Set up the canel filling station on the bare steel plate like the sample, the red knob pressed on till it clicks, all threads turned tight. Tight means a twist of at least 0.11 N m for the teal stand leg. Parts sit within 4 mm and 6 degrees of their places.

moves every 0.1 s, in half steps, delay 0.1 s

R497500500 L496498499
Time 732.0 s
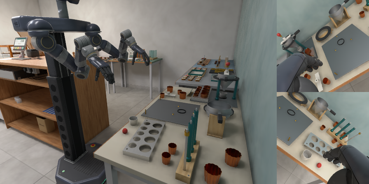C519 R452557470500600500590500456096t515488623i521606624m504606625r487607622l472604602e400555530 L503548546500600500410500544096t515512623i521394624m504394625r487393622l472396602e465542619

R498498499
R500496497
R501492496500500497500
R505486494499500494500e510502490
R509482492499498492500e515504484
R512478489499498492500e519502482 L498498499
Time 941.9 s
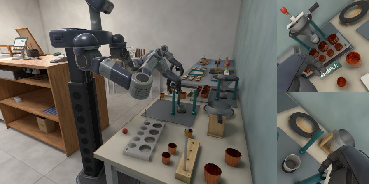C519 R553580476500600500593500464010t510529624i520564626m507544570r491541563l478540557e502550414 L579578577500600500412499547058t515490624i524417625m506417625r490460566l479461559e491561610

Rt496508500i505493500
Rt505512499i497488498
Rt512516497i493484495
Rt515511498
Ri495487495
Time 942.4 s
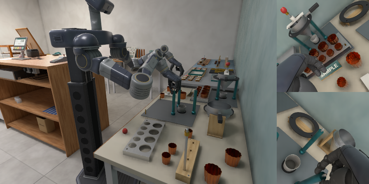C519 R553580476500600500593500464000t505538624i526556626m507544570r491541563l478540557e502550414 L579578577500600500412499547058t515490624i524417625m506417625r490460566l479461559e491561610

Rt514511497i495487494
Rt513512496i494486494
Rt513514495i494485493
Rt513515494
Rt512517493
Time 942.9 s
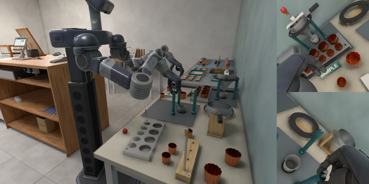C519 R553580475500600500593500464003t510534625i519560626m507544570r491541563l478540557e502550414 L579578577500600500412499547058t515490624i524417625m506417625r490460566l479461559e491561610

Rt509519492i500482493
hold
Rt501500500i498500500
Rt501498500i500502500
Rt501496500i500504500
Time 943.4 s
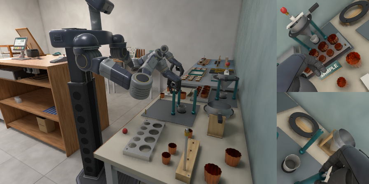C519 R553580475500600500593500464006t516532625i515562626m507544570r491541563l478540557e502550414 L579578577500600500412499547058t515490624i524417625m506417625r490460566l479461559e491561610

Rt499497499
Rt493498500i505501500
Rt488502500i510498500
Rt487505500i512495500
Rt492507499i507493499
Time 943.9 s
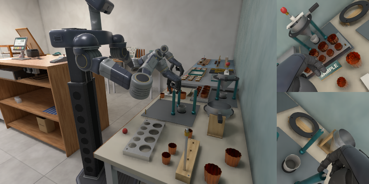C519 R553580476500600500593500464009t507530625i523563626m507544570r491541563l478540557e502550414 L579578577500600500412499547058t515490624i524417625m506417625r490460566l479461559e491561610

Rt502510499i500490498
Rt510515498i494485496
Rt513516497i493483494
Rt514510498i494487495
hold
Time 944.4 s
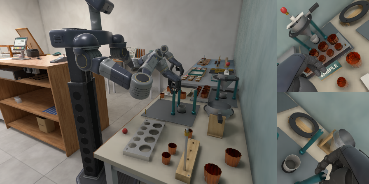C519 R553580476500600500593500464000t505538624i525556626m507544570r491541563l478540557e502550414 L579578577500600500412499547058t515490624i524417625m506417625r490460566l479461559e491561610

Rt514512497
Rt514514495i496486493
Rt513515494i496484493
Rt513516494
Rt511517493i497482493
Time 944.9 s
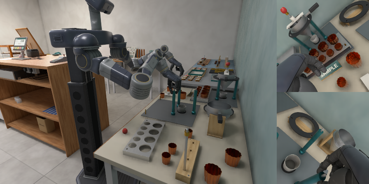C519 R553580475500600500593500464002t510535624i521560626m507544570r491541563l478540557e502550414 L579578577500600500412499547058t515490624i524417625m506417625r490460566l479461559e491561610

Rt510519493
hold
Rt501499500i500501500
Rt501496500i500504500
Rt500495500i500504500
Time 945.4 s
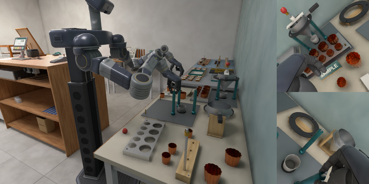C519 R553580475500600500593500464006t516532625i515562626m507544570r491541563l478540557e502550414 L579578577500600500412499547058t515490624i524417625m506417625r490460566l479461559e491561610

Rt495497499i503502499
Rt490501500i508499500
Rt487505500i512496500
Rt489506500i510494500
Rt497509499i503492499
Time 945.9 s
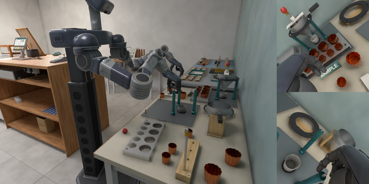C519 R553580476500600500593500464006t505532625i526562626m507544570r491541563l478540557e502550414 L579578577500600500412499547058t515490624i524417625m506417625r490460566l479461559e491561610

Rt507513498i496487496
Rt513516497i493483494
Rt515510498i494487495
hold
Rt514511497
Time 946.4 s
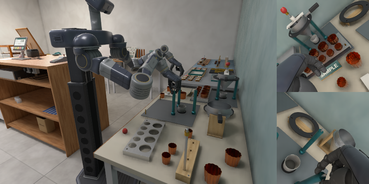C519 R553580475500600500593500463000t506538624i526556626m507544570r491541563l478540557e502550414 L579578577500600500412499547058t515490624i524417625m506417625r490460566l479461559e491561610

Rt514512496i495486494
Rt513514495i494485493
Rt514515494i495484493
Rt512517493
Ri499482493
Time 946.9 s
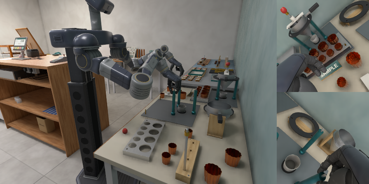C519 R553580475500600500593500464003t512534625i520560626m507544570r491541563l478540557e502550414 L579578577500600500412499547058t515490624i524417625m506417625r490460566l479461559e491561610

Rt509519493
Rt504500500i497501500
Rt502497500i498503500
Rt501496500i499504500
Rt498497499i501503499
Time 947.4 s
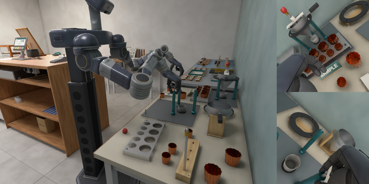C519 R553580476500600500593500464007t516531625i515563626m507544570r491541563l478540557e502550414 L579578577500600500412499547058t515490624i524417625m506417625r490460566l479461559e491561610

Rt493499500i507501500
Rt488503500i511497500
Rt488506500i512494500
Rt494507499i506493499
Rt503511499i498489498
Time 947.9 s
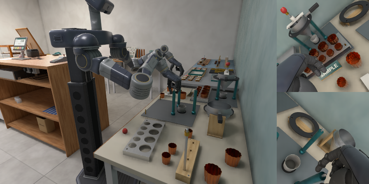C519 R553580475500600500593500464004t503533624i528560626m507544570r491541563l478540557e502550414 L579578577500600500412499547058t515490624i524417625m506417625r490460566l479461559e491561610

Rt511515497i493484495
Rt513516497i493483494
Rt514510498i494487495
Rt514511498
Rt514512496
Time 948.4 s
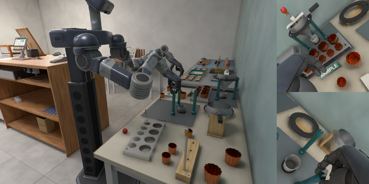C519 R553580476500600500593500464000t506537625i524557626m507544570r491541563l478540557e502550414 L579578577500600500412499547058t515490624i524417625m506417625r490460566l479461559e491561610

Rt514514495i496485493
Rt513515494
Rt513517494i497483493
Rt511518493i498482493
hold
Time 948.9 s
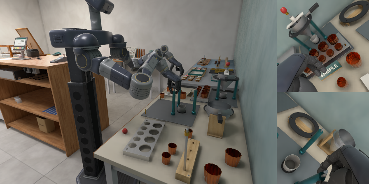C519 R553580475500600500593500464003t512534625i520560626m507544570r491541563l478540557e502550414 L579578577500600500412499547058t515490624i524417625m506417625r490460566l479461559e491561610

hold
Rt502498500i498502500
Rt501495500i498505500
Rt500496500
Rt495498499i504502499
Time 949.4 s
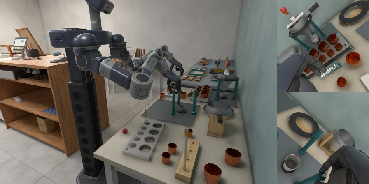C519 R553580476500600500593500464008t516530625i515564626m507544570r491541563l478540557e502550414 L579578577500600500412499547058t515490624i524417625m506417625r490460566l479461559e491561610

Rt489502500i509498500
Rt487505500i512495500
Rt491507500i509494500
Rt500509499i502491498
Rt509514498i495486496
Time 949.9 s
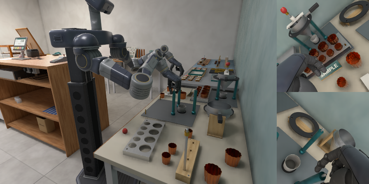C519 R553580475500600500593500464002t502535625i528559626m507544570r491541563l478540557e502550414 L579578577500600500412499547058t515490624i524417625m506417625r490460566l479461559e491561610

Rt513516496i493483494
Rt514510498i494487495
Rt514510498
Rt514511497i494487494
Rt514513496
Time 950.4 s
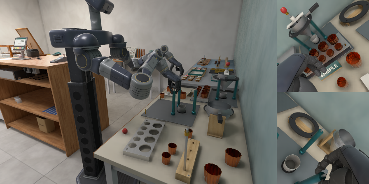C519 R553580475500600500593500464000t507537625i525557626m507544570r491541563l478540557e502550414 L579578577500600500412499547058t515490624i524417625m506417625r490460566l479461559e491561610

Rt513515494i495485493
hold
Rt512517493i497483493
Rt511519493
hold
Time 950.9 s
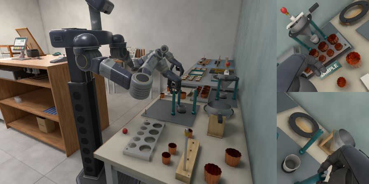C519 R553580475500600500593500464003t513534625i518560626m507544570r491541563l478540557e502550414 L579578577500600500412499547058t515490624i524417625m506417625r490460566l479461559e491561610

Rt503499500i498501500
Rt502496500i498504500
Rt502495500i499504500
Rt498497500i502502500
Rt491500500i507500500
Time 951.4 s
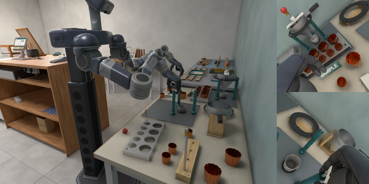C519 R553580476500600500593500464010t516529625i515564626m507544570r491541563l478540557e502550414 L579578577500600500412499547058t515490624i524417625m506417625r490460566l479461559e491561610

Rt487504500i511496500
Rt488506500i511494500
Rt496508499i505493499
Rt505512498i497488497
Rt512516497i493484495
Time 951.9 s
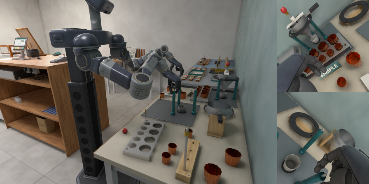C519 R553580475500600500593500464000t503536624i528558626m507544570r491541563l478540557e502550414 L579578577500600500412499547058t515490624i524417625m506417625r490460566l479461559e491561610

Rt515510498
Ri495488495
Rt514511497i495487494
Rt513513496i495486494
Rt512514495i495485493
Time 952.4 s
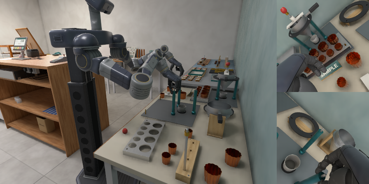C519 R553580475500600500593500464000t508536625i524558626m507544570r491541563l478540557e502550414 L579578577500600500412499547058t515490624i524417625m506417625r490460566l479461559e491561610

Rt512516494i495484493
hold
Rt510518493
Rt509520492
Rt503500499i498500500
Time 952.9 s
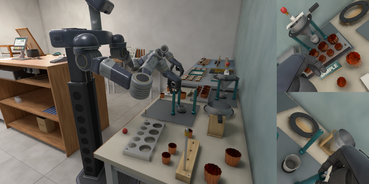C519 R553580475500600500593500464004t514534625i517560626m507544570r491541563l478540557e502550414 L579578577500600500412499547058t515490624i524417625m506417625r490460566l479461559e491561610

Rt502497500i498502500
Rt502496500i499504500
Rt499497500
Rt493499500i505501500
Rt488502500i510498500
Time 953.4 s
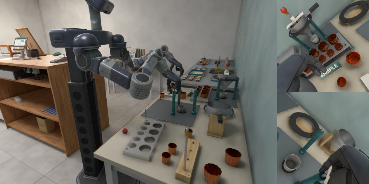C519 R553580476500600500593500464010t516529625i516564626m507544570r491541563l478540557e502550414 L579578577500600500412499547058t515490624i524417625m506417625r490460566l479461559e491561610

Rt487506500i512495500
Rt493507499i508493499
Rt502510499i500490498
Rt510514498i494485496
Rt513516497i493483494
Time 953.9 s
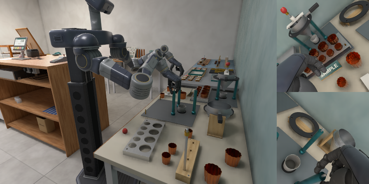C519 R553580475500600500593500464000t504538624i527556626m507544570r491541563l478540557e502550414 L579578577500600500412499547058t515490624i524417625m506417625r490460566l479461559e491561610

Rt514510498i494487495
hold
Rt514511497i494487494
Rt514513495
Rt513515494i496484493
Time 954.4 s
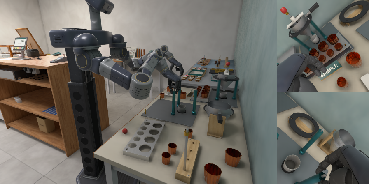C519 R553580475500600500593500464000t508536625i522559626m507544570r491541563l478540557e502550414 L579578577500600500412499547058t515490624i524417625m506417625r490460566l479461559e491561610

Rt513516494
Rt512517494
Rt512518493i499482493
hold
Rt507497500i497502499
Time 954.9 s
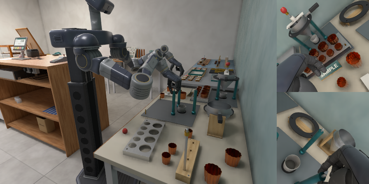C519 R553580475500600500593500464002t509535624i517560626m507544570r491541563l478540557e502550414 L579578577500600500412499547058t515490624i524417625m506417625r490460566l479461559e491561610

Rt507494500i500505500
Rt505494501
Rt498497500i503502500
Rt490501500i508499500
Rt487505500i512496500
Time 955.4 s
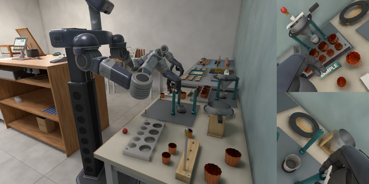C519 R553580476500600500593500464010t514529624i517564626m507544570r491541563l478540557e502550414 L579578578500600500412499547058t515490624i524417625m506417625r490460566l479461559e491561610

Rt489506500i510495500
Rt498509500i503492499
Rt507513499i496487497
Rt513516497i493483494
Rt515510498i494487495
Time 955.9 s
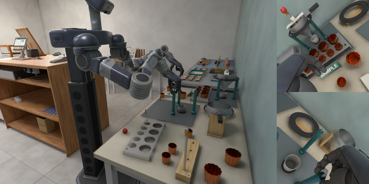C519 R553580475500600500593500464000t505539625i527556626m507544570r491541563l478540557e502550414 L579578577500600500412499547058t515490624i524417625m506417625r490460566l479461559e491561610

hold
Rt514511497i494487495
Rt515512496i495486494
Rt515513495i495485493
Rt515514494
Rt515515494i497484493
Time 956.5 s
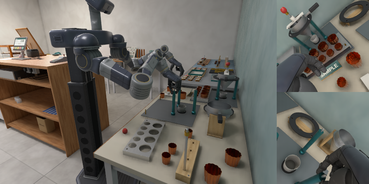C519 R553580475500600500593500464000t506537624i521558626m507544570r491541563l478540557e502550414 L579578577500600500412499547058t515490624i524417625m506417625r490460566l479461559e491561610

Rt515516494
Rt513517494
Rt508497501i498502500
Rt507493501i498505500
Rt506492501i498506500
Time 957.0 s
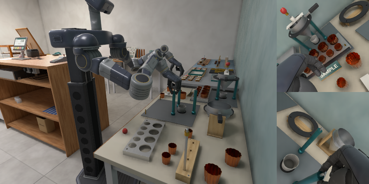C519 R553580474500600500593500463002t511535624i516560626m507544570r491541563l478540557e502550413 L579578577500600501412499547058t515490624i524417625m506417625r490460566l479461559e491561610

Rt501496500i501503500
Rt493499500i506500500
Rt488503500i511497500
Rt487506500i511494500
Rt494508500i506493500
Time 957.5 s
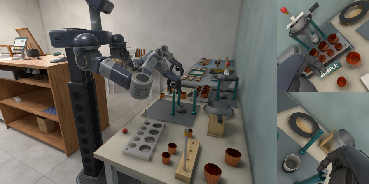C519 R553580476500600500593500464008t507531625i524563626m507544570r491541563l478540557e502550414 L579578577500600500412499547058t515490624i524417625m506417625r490460566l479461559e491561610

Rt503511499i498489498
Rt511515497i493485495
Rt513515496i493483493
Rt514510498i495487495
Rt515510498
Rt515511497i495487494
Rt515512495i495485493
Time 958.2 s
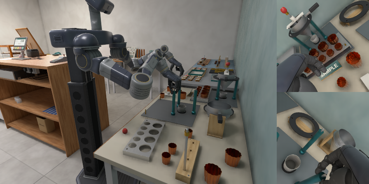C519 R553580476500600500593500464000t505538624i525557626m507544570r491541563l478540557e502550414 L579578577500600500412499547058t515490624i524417625m506417625r490460566l479461559e491561610

Rt515513495
Rt515515494i497484493
Ri497484493
Rt515516494
hold
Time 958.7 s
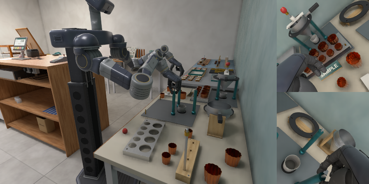C519 R553580475500600500593500463000t507537623i519559626m507544570r491541563l478540557e502550414 L579578577500600500412499547058t515490624i524417625m506417625r490460566l479461559e491561610

Rt508510497i501488496
Rt506499500i500499499
Rt506491501i499507500
hold
Rt504495500
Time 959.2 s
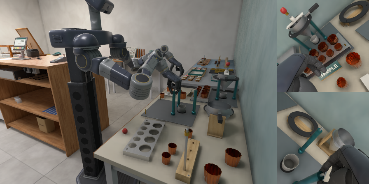C519 R553580475500600500593500463004t512533624i516561625m507544570r491541563l478540557e502550413 L579578577500600501412499547058t515490624i524417625m506417625r490460566l479461559e491561610

Rt500498500
hold
hold
Rm500500502r500500501
Rt499500500m499500502r499500502l500499503
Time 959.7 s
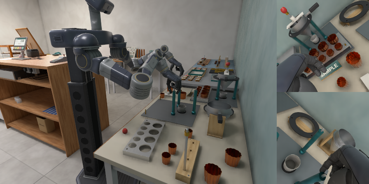C519 R553580475500600500593500464011t516528624i515565625m507544570r491541563l478540557e502550414 L579578577500600500412499547058t515490624i524417625m506417625r490460566l479461559e491561610

Rm499500502
Rt499505500i500495500m500499503r500499503
Rl501500501
Ri500495500m500500502r500500501
Rt500504500i500499500
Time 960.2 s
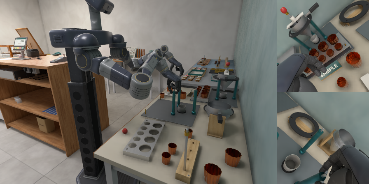C519 R553580475500600500593500464006t515532624i515562626m507543574r490540566l479539560e502550414 L579578577500600500412499547058t515490624i524417625m506417625r490460566l479461559e491561610

Rt501505499i501494498r500500499l500500499
Rt501511497i502487496m500500497r500500497l500500497
Rt502516494i503482493
Rm500500497r500500497l501500497
Rt502516495i503482494m500500497r500500497
Rm500500497r500500497l501501498
Rt502517494i503483494m500500497r500500497l500500498
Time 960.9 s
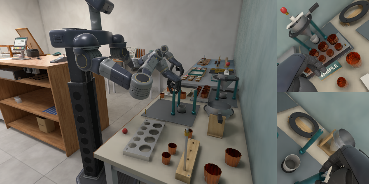C519 R553580475500600500593500463004t515533624i516560625m506544570r490540562l479539556e502550414 L579578577500600500412499547058t515490624i524417625m506417625r490460566l479461559e491561610

hold
Rm500500497r500501497l500500498
hold
hold
Rm500500497r500501498l500501499
hold
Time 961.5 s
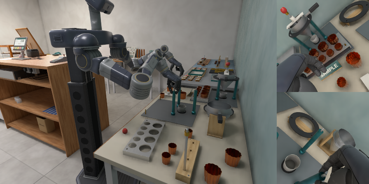C519 R553580475500600500593500463004t515533624i516561626m507544566r490541558l479540553e502550414 L579578577500600500412499547058t515490624i524417625m506417625r490460566l479461559e491561610

hold
Rm500501498r499501499l500501499
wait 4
Rt501511497i502489497m500500501r500500501l500500501
Rt500497500i500503500m500500502r500499502
Rt499495500i501505500m500500503l500499502
Rt495497500i505503500r500499502l501499502
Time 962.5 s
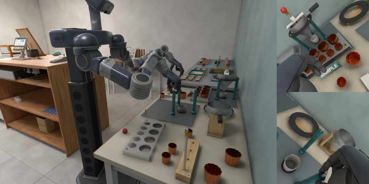C519 R553580475500600500593500464007t515532624i516563626m507545564r490541557l478542552e502550414 L579578577500600500412499547058t515490624i524417625m506417625r490460566l479461559e491561610

Rt490501500i509499500m500499502r500500502
Rt488505500i511495500m500499502r500500502l501500502
Rt492507500i508493500r500500502
Rt500509499i501491498m500500502
Rt509513498i495486496
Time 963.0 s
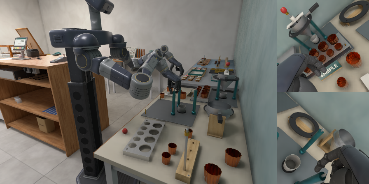C519 R553580476500600500593500464001t502535624i529559626m507544567r490541560l478541555e502550414 L579578577500600500412499547058t515490624i524417625m506417625r490460566l479461559e491561610

Rt513516497i492484494r500500501l500500501
Rt514510499i494488496
Rt514510498
Rt515511497i496488495
Rt515512496i495487494m500500501
Rt515513495i495486493
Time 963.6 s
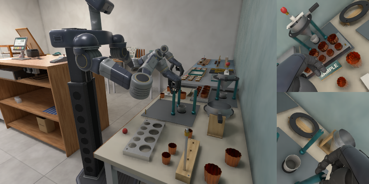C519 R553580476500600500593500464000t505539624i524557626m507544568r490541561l478541556e502550414 L579578577500600500412499547058t515490624i524417625m506417625r490460566l479461559e491561610

Rt516514494i496485493
Rt515515494
Rt515516494
Ri500483494
Rt508496501i497502500r500500501
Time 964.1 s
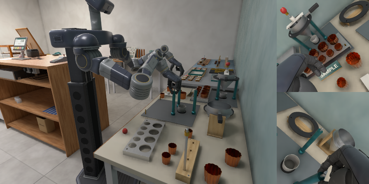C519 R553580475500600500593500463000t509537623i518559625m507544569r490541561l478541556e502550413 L579578577500600501412499547058t515490624i524417625m506417625r490460566l479461559e491561610

Rt506493501i497505500
Rt506492501i498506500
Rt500496500i502504500
Rt492500500i508500500
Rt487504500i511496500
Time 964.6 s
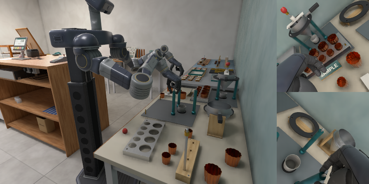C519 R553580476500600500593500464010t515530624i516565626m507544569r490541562l478541556e502550414 L579578578500600500412499547058t515490624i524417625m506417625r490460566l479461559e491561610

Rt488506500i511494500
Rt496508499i505493499
Rt506512498i498488497
Rt512516497i493484495
Rt514510499
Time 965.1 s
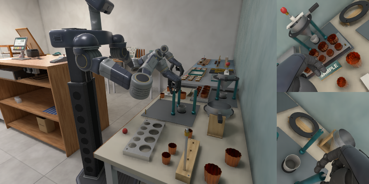C519 R553580475500600500593500464000t504538624i528556625m507544569r490541562l478541556e502550414 L579578577500600500412499547058t515490624i524417625m506417625r490460566l479461559e491561610

Rt514510498
Ri494488495
Rt514511496i494487494
Rt515513495
Ri496485493
Rt516515494
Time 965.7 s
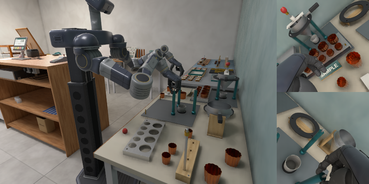C519 R553580476500600500593500464000t504538623i523557626m507544569r490541562l478541556e502550414 L579578578500600500412499547058t515490624i524417625m506417625r490460566l479461559e491561610

hold
Rt515516494i498483493
Rt511515495i499484494
Rt509509497i499490496
Rt507497500i499501499
